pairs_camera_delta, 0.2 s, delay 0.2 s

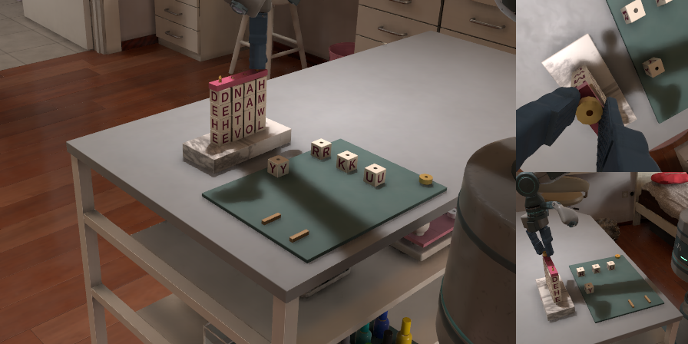R -1 -221 1458, -3 95 30, -5 30 -95, 24. Base. Camera 679, 2 -88 -47

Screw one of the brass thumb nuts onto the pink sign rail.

position x=-10 y=-2 z=+6 rotation rx=-1.4 ry=+47.8 rz=+26.5 grip=-10 | base forward=+0 left=+0 turn_left=+0.0
